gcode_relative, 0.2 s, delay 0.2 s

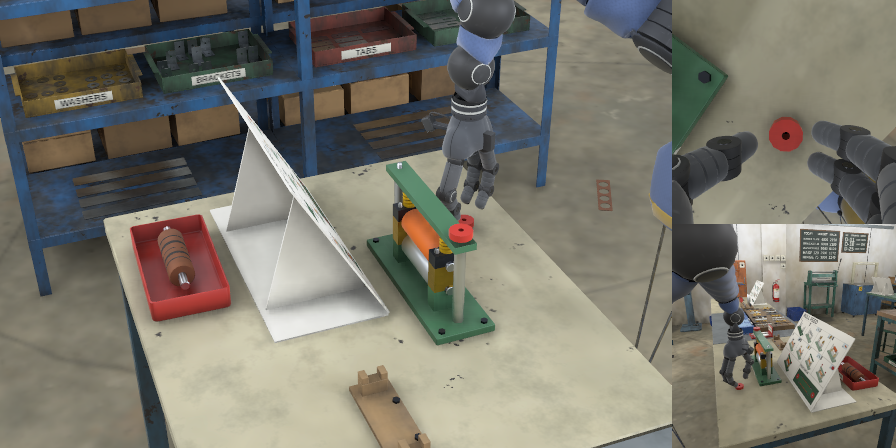R 490 -289 52, 1 0 -100, -91 -42 -1, 45, tips 0 -35 177, 15 33 178, -15 33 178. Base. Camera 1438 1013 1034, -39 -75 -54, -87 48 -3

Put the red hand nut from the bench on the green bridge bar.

G91 G1 X0.5 Y1.0 Z-9.6 A0.0 B0.0 C0.0 S45.1
